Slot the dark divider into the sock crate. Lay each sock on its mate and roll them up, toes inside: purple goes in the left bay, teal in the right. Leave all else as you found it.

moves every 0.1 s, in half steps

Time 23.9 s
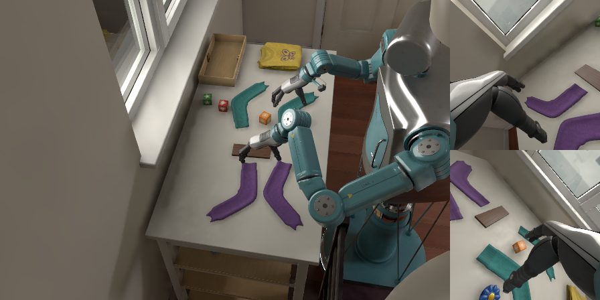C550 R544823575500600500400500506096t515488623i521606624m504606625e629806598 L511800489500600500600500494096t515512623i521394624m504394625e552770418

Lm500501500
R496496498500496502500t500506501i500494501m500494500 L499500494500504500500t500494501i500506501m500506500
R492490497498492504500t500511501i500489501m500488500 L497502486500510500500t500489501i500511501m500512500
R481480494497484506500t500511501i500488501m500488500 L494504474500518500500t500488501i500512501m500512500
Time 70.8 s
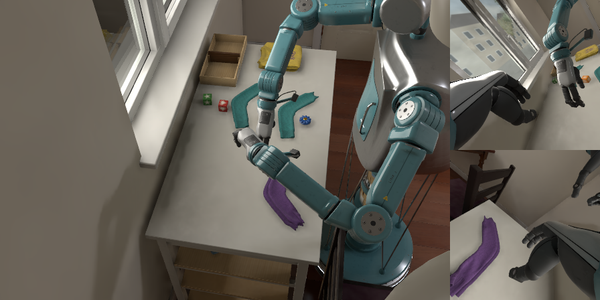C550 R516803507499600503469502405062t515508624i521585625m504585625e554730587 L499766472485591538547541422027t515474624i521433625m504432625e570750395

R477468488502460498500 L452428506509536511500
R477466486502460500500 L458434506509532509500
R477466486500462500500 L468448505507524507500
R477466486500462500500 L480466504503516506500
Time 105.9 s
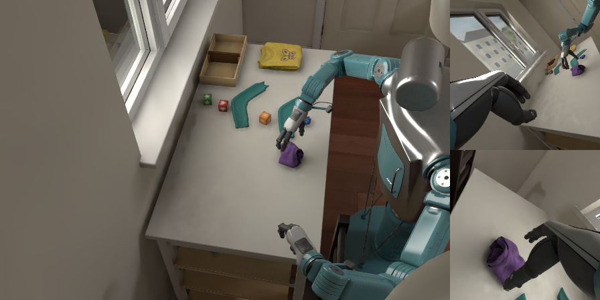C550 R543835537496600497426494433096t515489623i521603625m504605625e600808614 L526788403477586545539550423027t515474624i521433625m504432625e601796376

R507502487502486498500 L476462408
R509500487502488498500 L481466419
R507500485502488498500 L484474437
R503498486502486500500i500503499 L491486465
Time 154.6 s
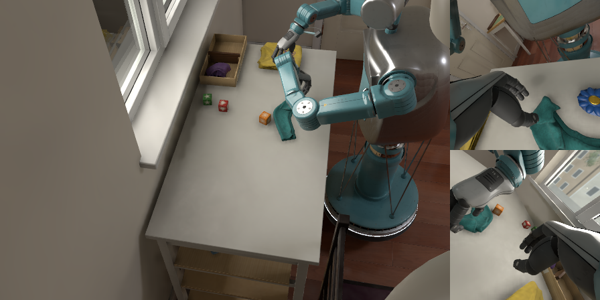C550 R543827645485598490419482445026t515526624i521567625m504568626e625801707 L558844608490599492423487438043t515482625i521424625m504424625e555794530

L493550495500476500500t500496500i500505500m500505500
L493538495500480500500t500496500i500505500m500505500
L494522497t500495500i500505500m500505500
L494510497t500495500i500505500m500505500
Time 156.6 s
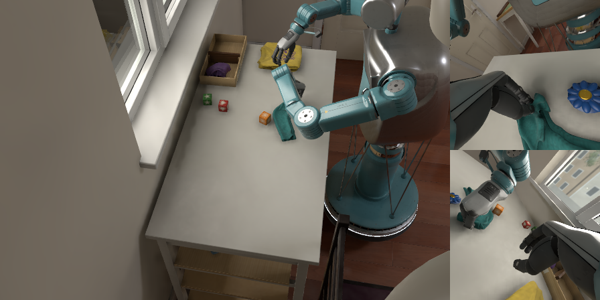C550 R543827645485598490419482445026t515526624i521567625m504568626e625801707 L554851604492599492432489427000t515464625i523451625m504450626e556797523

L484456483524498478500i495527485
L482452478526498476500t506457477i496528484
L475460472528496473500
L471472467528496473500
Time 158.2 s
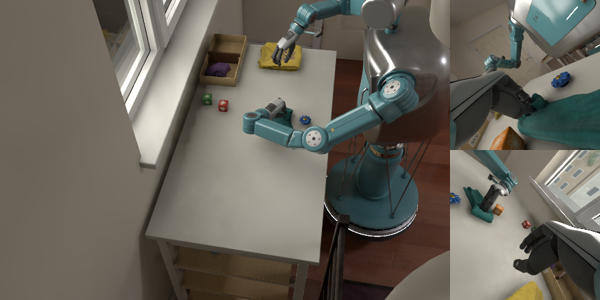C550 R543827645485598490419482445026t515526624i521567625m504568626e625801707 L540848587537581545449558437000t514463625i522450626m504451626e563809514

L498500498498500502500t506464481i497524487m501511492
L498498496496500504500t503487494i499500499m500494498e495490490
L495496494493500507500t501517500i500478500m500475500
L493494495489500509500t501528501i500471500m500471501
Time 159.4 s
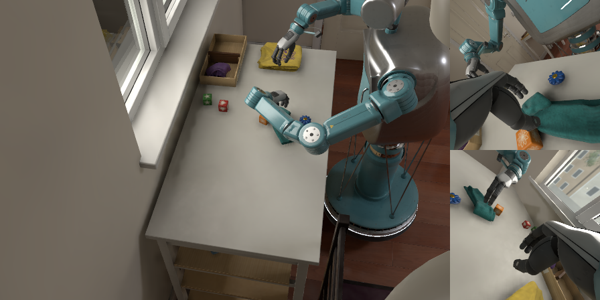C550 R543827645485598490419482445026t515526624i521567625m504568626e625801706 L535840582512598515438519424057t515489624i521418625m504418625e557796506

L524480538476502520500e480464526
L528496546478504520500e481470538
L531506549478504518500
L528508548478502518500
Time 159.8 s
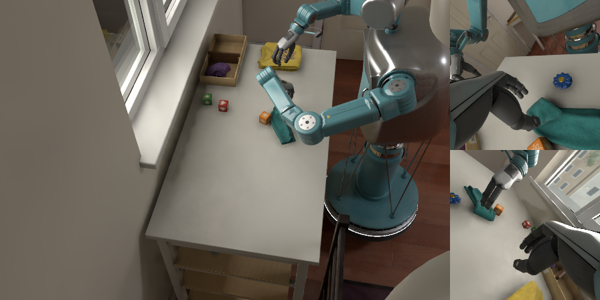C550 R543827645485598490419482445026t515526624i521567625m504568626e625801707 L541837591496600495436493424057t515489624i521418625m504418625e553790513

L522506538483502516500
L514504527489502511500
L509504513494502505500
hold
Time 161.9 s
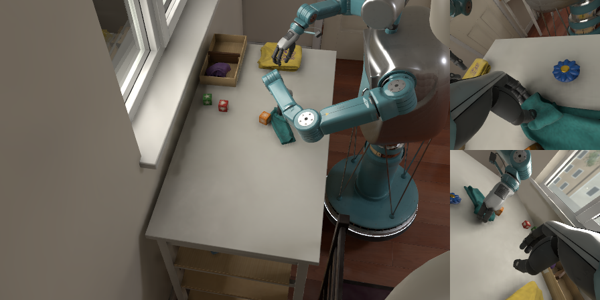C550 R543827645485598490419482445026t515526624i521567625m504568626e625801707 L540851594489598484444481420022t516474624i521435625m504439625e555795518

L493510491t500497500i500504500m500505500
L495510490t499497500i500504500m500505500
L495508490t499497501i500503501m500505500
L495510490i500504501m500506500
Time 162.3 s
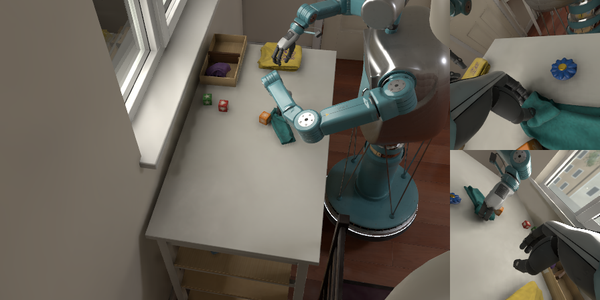C550 R543827645485598490419482445026t515526624i521567625m504568626e625801707 L539851592489598484444481420014t515470624i521439625m504443626e555795517

L493510491t500497500i500505500m500506499
L493512491t500495500i500506500m500507499
Li500507499m500507499
L495510492500500500500t500501500i500507499m500502499
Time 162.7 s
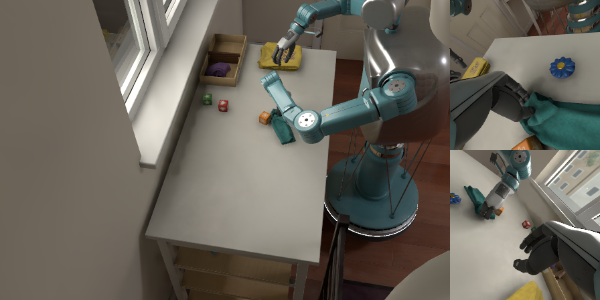C550 R543827645485598490419482445026t515526624i521567625m504568626e625801707 L538851592489598484444481420007t515467625i521444626m504448627e555795517

L495504490504496498500i500508499
L497494488508490495500i500507499
L499478488515484491500t500497500m501502499e504498459
L501464488521478486500t501482495i499511495m501507497
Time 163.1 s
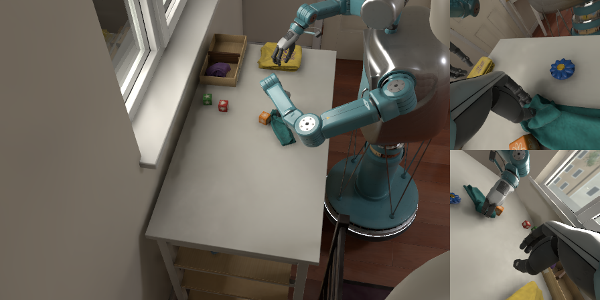C550 R543827645485598490419482445026t515526624i521567625m504568626e625801707 L538850590491599488447485416008t515471625i522448626m504448626e555795512

L501460484525474486500t504466487i497519490m501512494
L504464480525472488500t506456478i496526485m501516491
L506472473525472490500i496526485
L505480471525470492500
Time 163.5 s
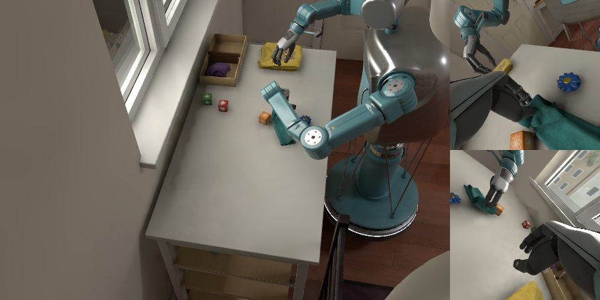C550 R543827645485598490419482445026t515526624i521567625m504568626e625801706 L539842586502600507467507406003t515467624i522449626m504450625e559797498

L505484469524470494500m501516492
L507486469524472494500i496529484m501516491
L505494469524470496500t506458479m501517491
L501502470522468498500m501517490
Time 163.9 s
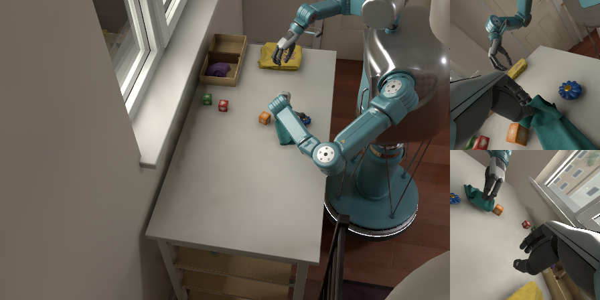C550 R543827645485598490419482445026t515526624i521567625m504568626e625801707 L540839581502597525489525404003t514467624i522449626m505450626e568801484

L499506470522468498500
L497508470522468500500t507458478
L497512470520468502500i496530483
L499514470520468502500e550504455
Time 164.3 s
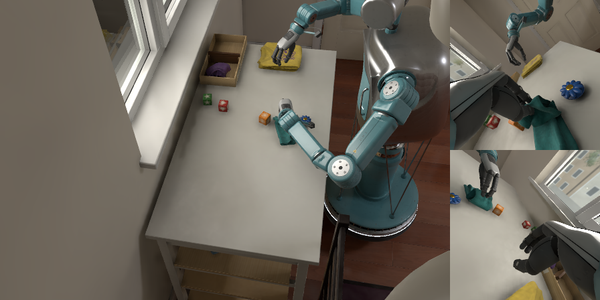C550 R543827645485598490419482445026t515526624i521567625m504568626e625801707 L540840575494592539511540409002t513466624i522449626m504449627e579803472

L499520470522470502500e551504459
L499526470524474504500
L498528474523478506500
L498526478518484504500
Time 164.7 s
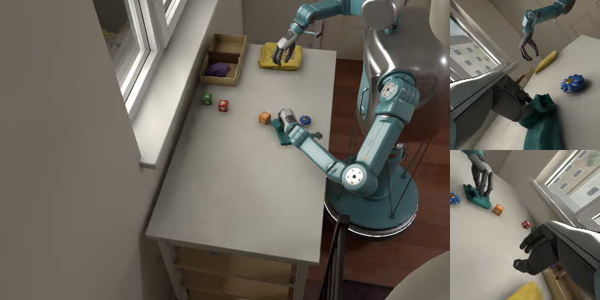C550 R543827645485598490419482445026t515526624i521567625m504568626e625801707 L539844569484585550526553419002t513466624i521449626m503449627e590805466

L499518488510492503500m502518489
L500508496
hold
hold
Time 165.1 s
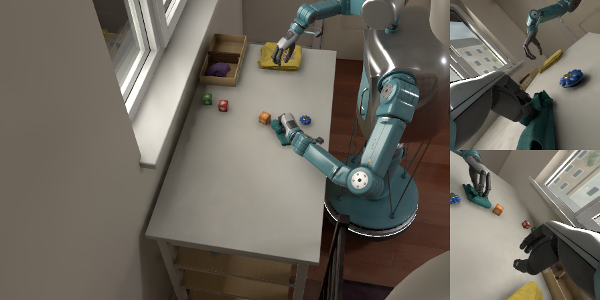C550 R543827645485598490419482445026t515526624i521567625m504568626e625801707 L539847567480581555529559424002t513466624i521449626m504449627e594808465

L500500500500498500500
Lt507459480i496529484m502518490
L500500500498500498500t505473489i498516492m501506495
L502498498494502497500t503502499i500489500m500482500
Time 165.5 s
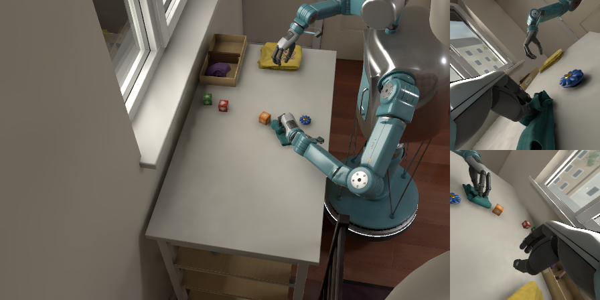C550 R543827645485598490419482445026t515526624i521567625m504568626e625801707 L539847567480582554529558424003t512466624i521449626m503448627e593807465

L504496496490502497500t502524500i500471500m501473499
L503496494488500495500t503529500i500472499m500471498e479466490
L503494492485500493500i500475498
L501490494481500494500t500509500i500489499
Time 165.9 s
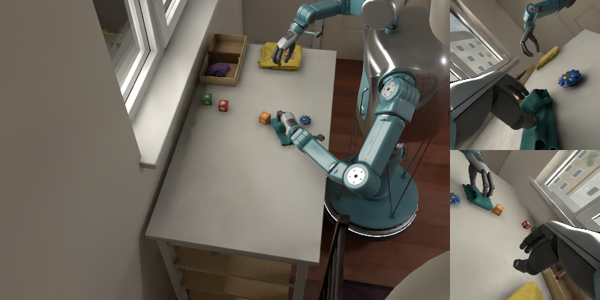C550 R543827645485598490419482445026t515526624i521567625m504568626e625801707 L540846566483587547531550419056t515490624i521419625m504418625e589801463

L502486496475500490500t500501500i500496500
L500478498469500489500
L496466502467500487500i500501500
L495456511465500487500
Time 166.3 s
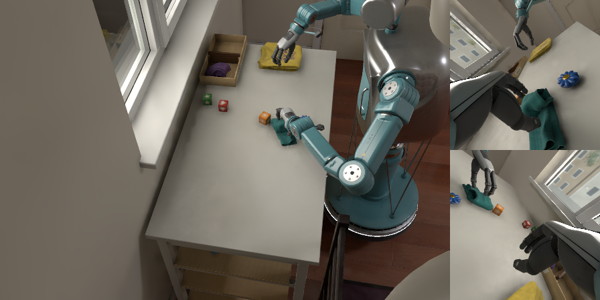C550 R543827645485598490419482445026t515526624i521567625m504568626e625801706 L540842565490596527534529411061t515491624i521415625m504415625e584799466

L498460518467506489500
L498474524469512493500
L499490530471520495500
L499500536474526496500
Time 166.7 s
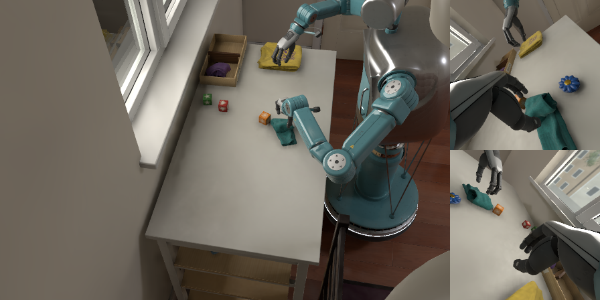C550 R543827645485598490419482445026t515526624i521567625m504568626e625801706 L539836569497600505527506404061t515491624i521416625m504415625e571797476

L501504538476530496500
L501506538476530496500
L499506538476528496500
L499506536478526498500
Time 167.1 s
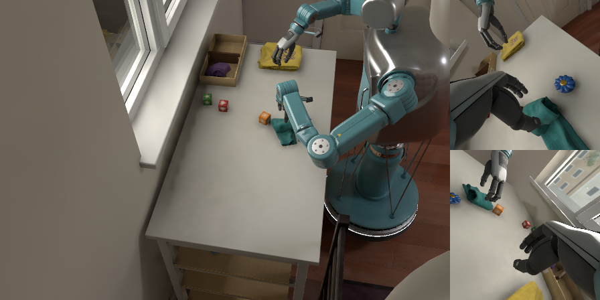C550 R543827645485598490419482445026t515526624i521567625m504568626e625801706 L539837576499599487506487401061t515491624i521416625m504415625e561794491

L501504530482522498500
L502504522486516497500
L501502512494508499500
hold
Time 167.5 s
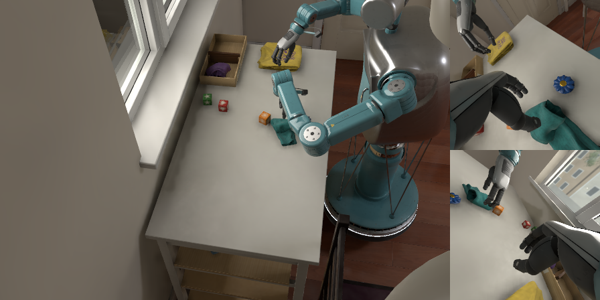C550 R543827645485598490419482445026t515526624i521567625m504568626e625801706 L540838581499597477493477403061t515491624i521416625m504415625e557793501

hold
L502514498500508500500t500497500i500503500m500503500
L504530496500518500500t500494500i500505500m500505500
L508546495500526500500i500505500
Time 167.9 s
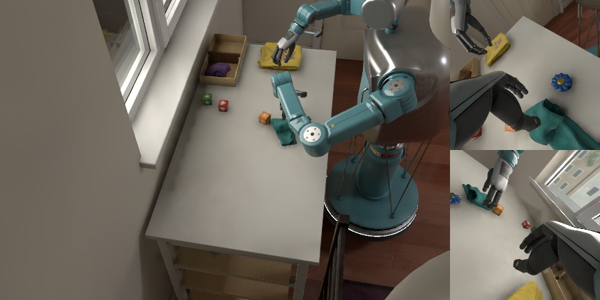C550 R543827645485598490419482445026t515526624i521567625m504568626e625801706 L540841580497597477487477404056t515488624i521418625m504418625e557794501

L509552493500528500500t500495500i500505500m500505500
L507548493500526500500t500496500i500505500m500505500
L503536492500520500500t500496500i500505500
L501520494t500496500i500505500m500504500
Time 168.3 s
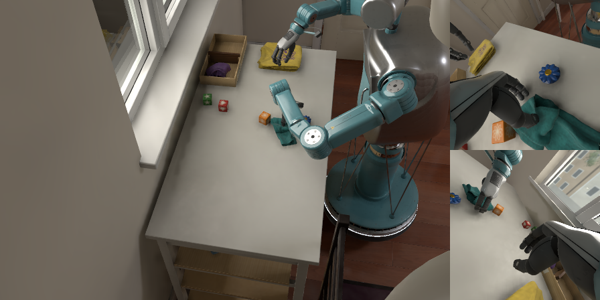C550 R543827645485598490419482445026t515526624i521567625m504568626e625801707 L541850579493597478469477408044t516483624i521424625m504423625e559798501

L499508492i500504500m500504500
L497508490t499496500i500504500m500504500
L497508490i500504500m500504500
L497508490t500496500i500504500m500504500
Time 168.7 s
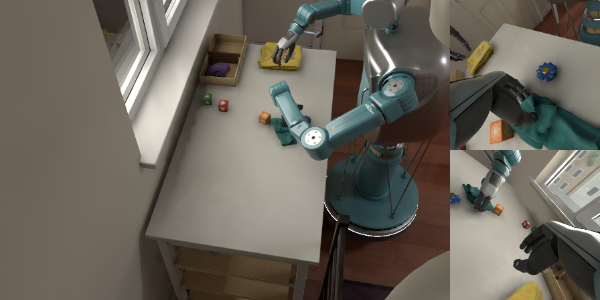C550 R543827645485598490419482445026t515526624i521567625m504568626e625801706 L541851578493597479468478408036t515479624i521430625m504428625e559798501

L497508490t500496500m500504500
L497508490i500503500m500504500
L497508490t500497500m500504500
L497508490t500497500i500503500m500504500
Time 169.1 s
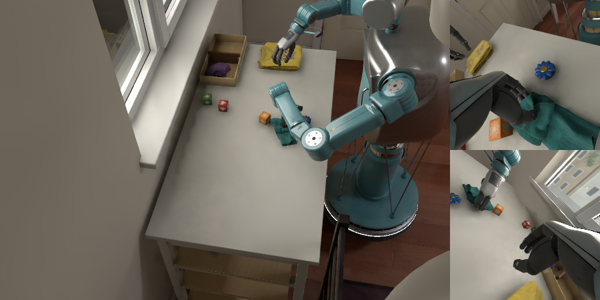C550 R543827645485598490419482445026t515526624i521567625m504568626e625801706 L541851577493597479468477408028t515476624i521433625m504433625e559798500

L497508490500500500500t500497501i500503501m500504501
L497508488m500504501
L495510488t499497500i500503500m500505500
L495510488t499496500i500505500m500506499
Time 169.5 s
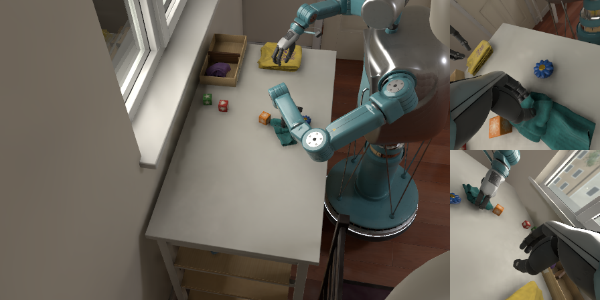C550 R543827645485598490419482445026t515526624i521567625m504568626e625801706 L540851575492597479468478408018t516470624i521437625m504438626e560798499

L497512488i500505500m500506499
L497512490t499498501i500505500m500505500
L497512490t500498501i500506500m500505500e499496494
Lt500497501i500506500m500505500
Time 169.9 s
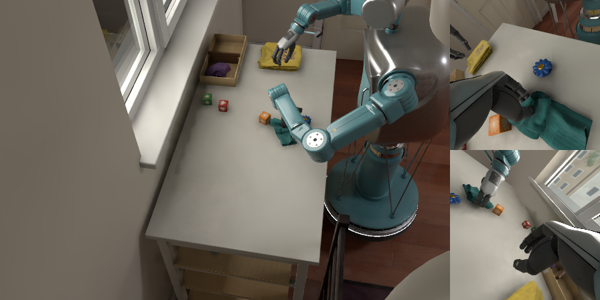C550 R543827645485598490419482445026t515526624i521567625m504568626e625801706 L540851574492597479468477408009t516467624i521442626m504443626e560797498

L497510490t500502500i500507499m500506499
L497498488508494497500i500508499m500507499
L499480484516486495500i500508498m500507499
L503462484525480492500i500508498m500506499
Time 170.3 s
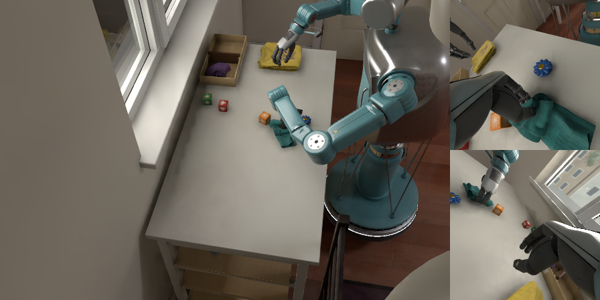C550 R543827645485598490419482445026t515526624i521567625m504568626e625801707 L540849573495598483472483406007t515471625i521448626m504449626e561797494

L502450482529478491500t501482495i499511496m501505497
L504454476530476493500t503466487i497519491m501509494
L507466471530476495500t505456479i496526485m501512492
L511474467530474497500m501513492
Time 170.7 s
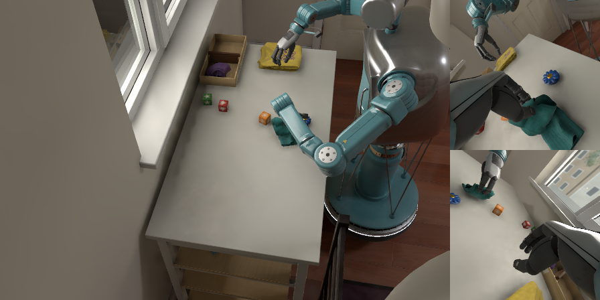C550 R543827645485598490419482445026t515526624i521567625m504568626e625801707 L541840569500600505488505401003t515468625i522450626m504451625e568797480

L511478463528474497500t506458479i496527485
L508486461528474499500m501514492
L507494461528474499500t506458478i496529484m501515492
L505504461526472502500t506458478
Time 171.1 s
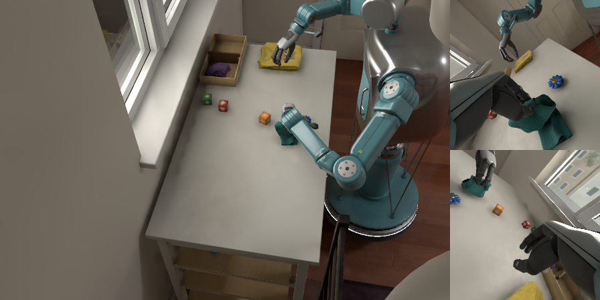C550 R543827645485598490419482445026t515526624i521567625m504568626e625801707 L543837562498597523505523403002t515467624i521449626m504450625e582797466

L502512460524470504500
L502514460525470506500m501516491
L503516462525472506500
L503524464527476506500t507457478
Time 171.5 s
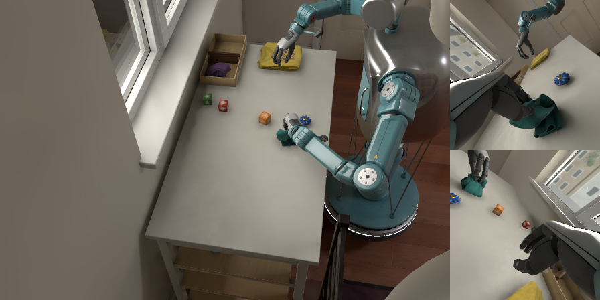C550 R543827645485598490419482445026t515526624i521567625m504568626e625801707 L543839554487590541526543414002t514467624i522450625m504450626e596794456

L503534464527478508500
L501540464521482506500i496529483m502517490
L500532474515486507500
L501518486
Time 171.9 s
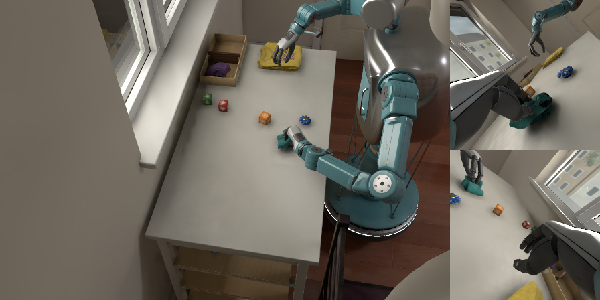C550 R543827645485598490419482445026t515526624i521567625m504568626e625801707 L543845547476582552535557426001t513466624i521451625m503450626e608800455

L502508496502498502500
hold
hold
hold
hold
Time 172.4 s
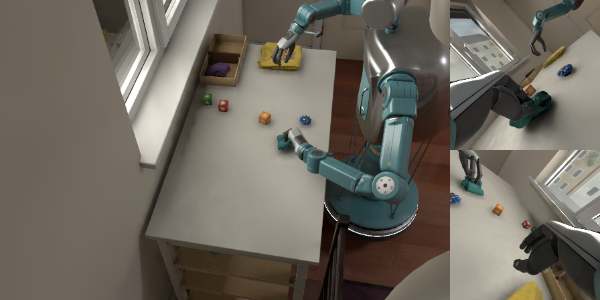C550 R543827645485598490419482445026t515526624i521567625m504568626e625801707 L543846547475581553535558427001t513466624i521451625m503450626e610801455

hold
hold
R499502486500494500500t500498500i500502500m500501500 L500498500498500498500t508458479
R499504468502490500500t500493500i500508500m500507500 L500498498496500498500t506465485i497521489m502511493
R497504448502484498500t500487500i500513500m500512500 L502496496492500497500t504485495i499499499m501497497
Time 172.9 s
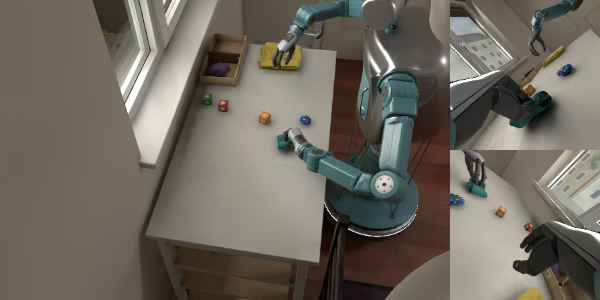C550 R543828642486598490421483442030t515524624i521569625m504570626e623803705 L543846546476582551535557426001t513466625i521450625m503450627e609800454

R498504432502478498500t500484500i500516500m500516500 L503496494487500493500t503504499i500486500m501488498
R497506426504476498500t500482500i500517500m500517500 L503494494485500493500t502509500i500482501m501486499
R499506428504478498500t500482500i500518500m500518500 L503492494483500491500t502511500i500485498m501486499
R498506432502478500500t500483500i500514501m500518500 L504486496479502490500i500492499m500492500
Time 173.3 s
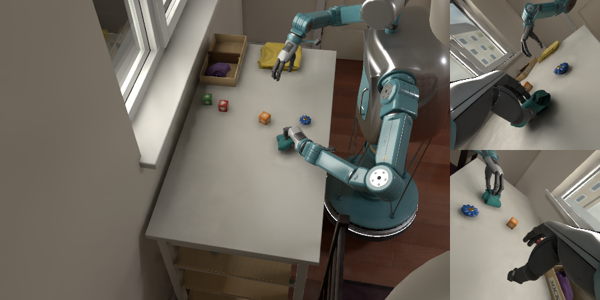C550 R543829625489599490432486428078t515500625i521594626m504594626e611809697 L544845545481589541538545419027t515474624i521432625m504432625e603790452

R498506436502480500500t500484499i500514499m500516500 L502482498475500488500t500502500i500499499m500498500
R498506434502480498500i500509498m500510499 L498476502471500487500
R498504430502478498500 L494464505468498485500
R497504428504476500500 L484454495473494486500t500499500
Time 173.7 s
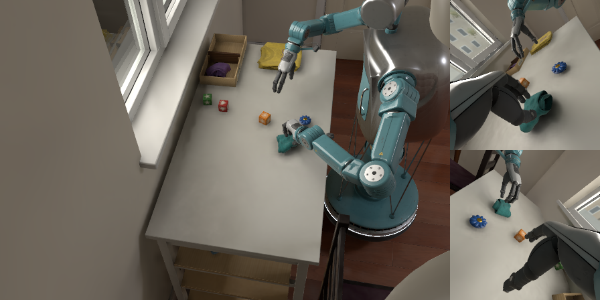C550 R543830610492599491445488418096t515488623i521603625m504606625e601813688 L544839544490597520542523412027t515474624i521432625m504432625e597786453

R499506428504476500500t500499500 L468452481481490492500
R499506426502476498500 L450452462492486497500
R497506426502476498500 L437452448500482500500
R497506426502476498500 L428454436506478503500
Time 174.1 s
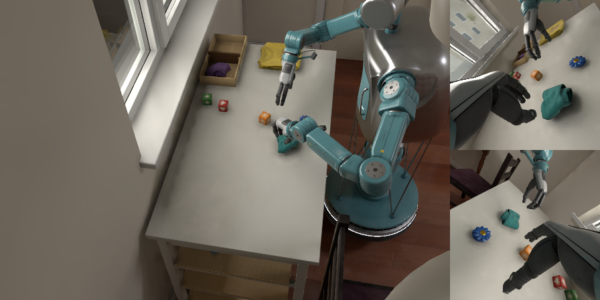C550 R542832595495600492460491409096t515487623i521603625m504607625e591814677 L533828535491598515552517417027t515474624i521432625m504432625e595782453

R499506426502478500500 L426454434509478505500
R499506426504478500500 L426452434507478505500e507474491
R497506426504476500500 L428454436507478505500
R497506426502476498500 L439462443507480505500
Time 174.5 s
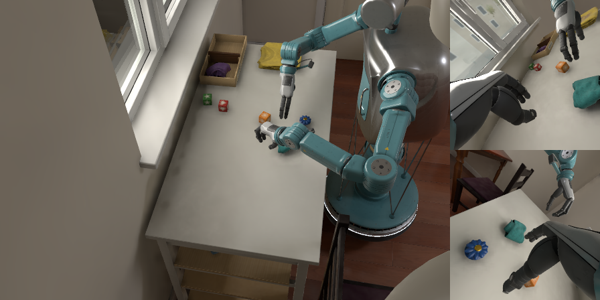C550 R542833579497600494477494403096t515488623i521603625m504607625e582814664 L517818521484597518564524427027t515474624i521432625m504432625e596777451

R499506426502476498500 L456472460504486504500
R499504426502478500500 L474484478502492502500
R497506428502478500500 L489494493
R497506428502476498500
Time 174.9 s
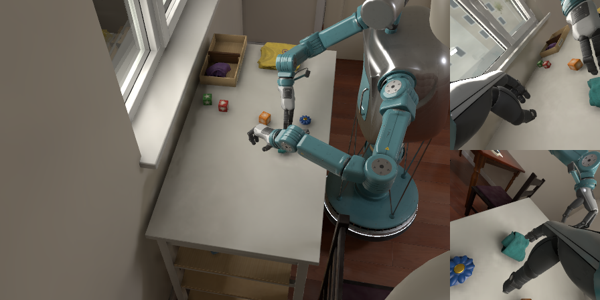C550 R542834563499600496494496400096t515488623i521603625m504607625e576811649 L512815517482597519568526431027t515474624i521432625m504432625e596777451

R497506426504476498500
R500504436502480500500
R500504454502486500500e482474461
R500502476500492500500e485476485
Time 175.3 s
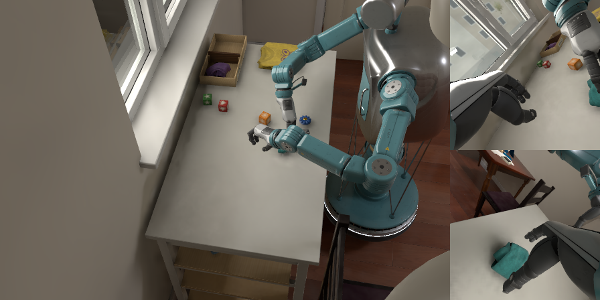C550 R542835552501600498506498400096t515488623i521603625m504607625e572806636 L512815517482597519567526431027t515474624i521432625m504432625e596777451

R499500490
hold
hold
hold
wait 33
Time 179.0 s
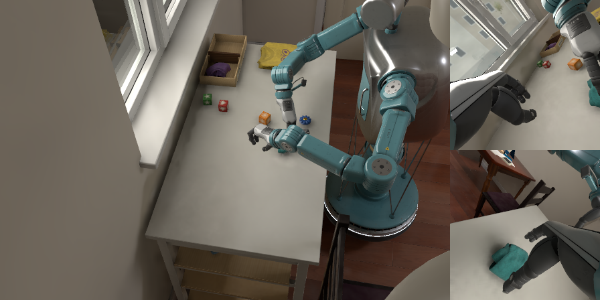C550 R542835551501600497507497400096t515488623i521603625m504607625e571804636 L512815517482597519567526431027t515474624i521432625m504432625e596777451

R498514496500498500500e498494498
R497528490500496500500e494490499
R497540488500494500500e494490497
R499548492e496494496
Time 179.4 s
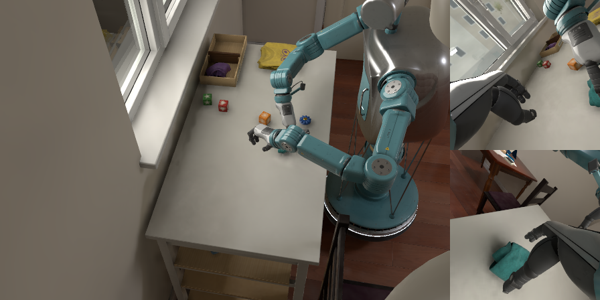C550 R541841549501600497510497401096t515488623i521603625m504607625e570803635 L512816517482597519567526431027t515474624i521432625m504432625e596777451

R500550496500498500500e500498500
R500548498e500500500
R500540500
R498528500e500500502
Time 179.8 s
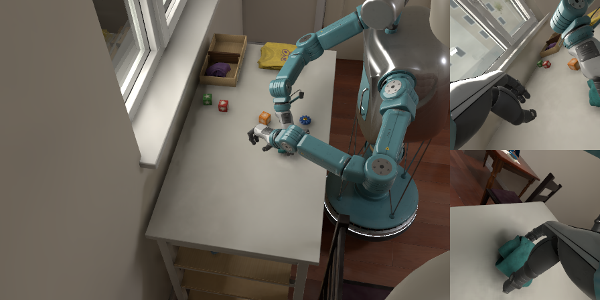C550 R541850548501600497511497401096t515488623i521603625m504607625e570803635 L512815517482597519567526431027t515474624i521432625m504432625e596777451

R500516500
hold
hold
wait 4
Rt500510501i500495500m500494500
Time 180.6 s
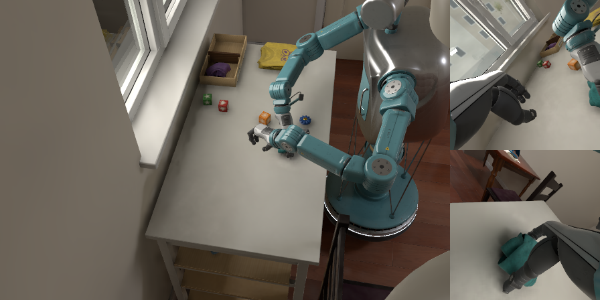C550 R541852548501600497511497401096t515488623i521603625m504607625e570802635 L512815517482597519567526431027t515474624i521432625m504432625e596777451

Rt500516501i500490500m500488500
Rt500515501i500491500m500487500
Rt500514500i501494498m500488500
Rt500514500i501493499m500488500
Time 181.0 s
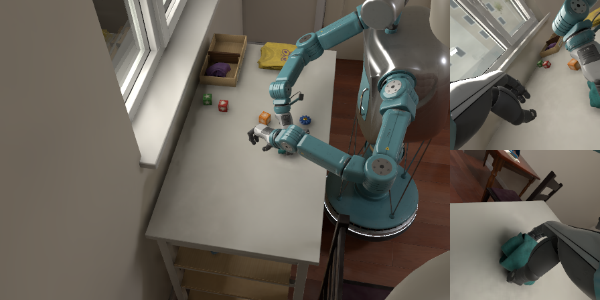C550 R541852548501600498511498401077t515501624i521592626m504594625e570802635 L512815517482597519567526431027t515474624i521432625m504432625e596777451

R500502500t500515500i500489500m500488500
Rt500514500i500487500m500488500
Rt500512500i500488500m500488500
Rt500510500i500488500m500488500
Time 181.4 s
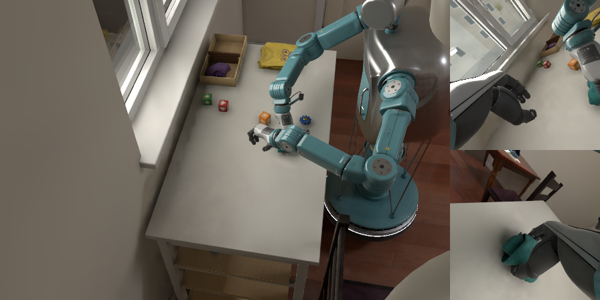C550 R541852548501600498511498401046t515516624i521578625m504578625e570802635 L512815517482597519567526431027t515474624i521432625m504432625e596777451

Rt500505500i500493500m500497500
Rt501514498i500491499m500496499
Rt503530492i499482495m500491497
Rt504539484i499475491m501485495
